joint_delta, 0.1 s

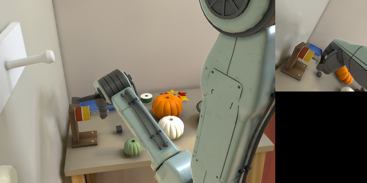R joints -4 2 118 -23 -67 29, 638 -26 110, 35 -7 -93, 84 -41 34, 5, tips 19 39 148, 22 73 150, 8 53 81, -13 49 72. Torso joints 531. Camera -188 354 613, 76 -48 -44, -55 -83 -5

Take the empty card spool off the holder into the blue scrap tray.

R544486515542515457495t501510497i502490497m500500497r500501498
